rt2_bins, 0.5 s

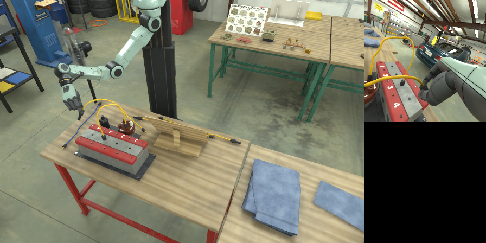R 706 -319 274, 21 33 -92, 91 28 31, 7, tips 20 38 148, 23 74 150, 8 55 75, -14 52 67. Base. Camera 1749 381 1186, -73 -8 -67, -9 100 -2

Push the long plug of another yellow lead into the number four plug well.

0 165 149 104 189 177 84 255 128 128 128 128 128 128 128 128 128 128 128 128 128 128 128
